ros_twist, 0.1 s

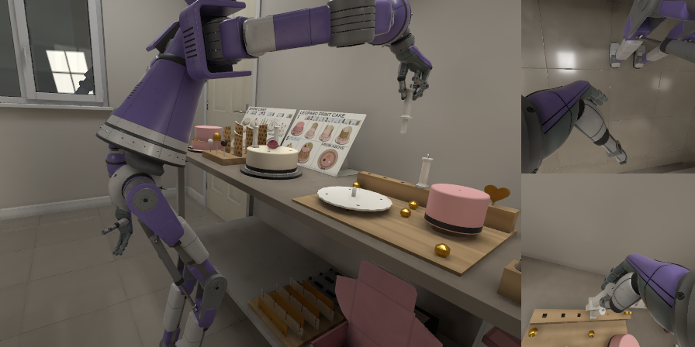R 570 -417 1133, 0 0 -100, 92 -40 0, 13, tips 15 33 124, 24 60 126, 6 61 125, -10 43 56. L -191 225 534, -69 -61 -40, -40 -14 90, 96, tips 15 12 123, 21 -106 124, 4 -106 125, -13 -107 122. Base. Camera -303 -889 1079, 56 79 -24, 82 -57 6

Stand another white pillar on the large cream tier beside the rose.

right_twist: {linear: {x: -0.068, y: 0.275, z: 0.027}, angular: {x: 0.00, y: -0.02, z: 0.96}}
right_gripper: {position: 0.000}
right_thumb: {thumb_x: 0.000, thumb_y: 0.000, thumb_z: 0.000}
right_index: {index_x: 0.000, index_y: 0.000, index_z: 0.000}
right_middle: {middle_x: 0.000, middle_y: 0.000, middle_z: 0.000}
right_ring: {ring_x: 0.000, ring_y: 0.000, ring_z: 0.000}
left_twist: {linear: {x: 0.000, y: 0.000, z: 0.000}, angular: {x: 0.00, y: 0.00, z: 0.00}}
left_gripper: {position: 0.096}
left_thumb: {thumb_x: 0.000, thumb_y: 0.000, thumb_z: 0.000}
left_index: {index_x: 0.000, index_y: 0.000, index_z: 0.000}
left_middle: {middle_x: 0.000, middle_y: 0.000, middle_z: 0.000}
left_ring: {ring_x: 0.000, ring_y: 0.000, ring_z: 0.000}
cmd_vel: {linear: {x: 0.000, y: 0.000}, angular: {z: 0.00}}
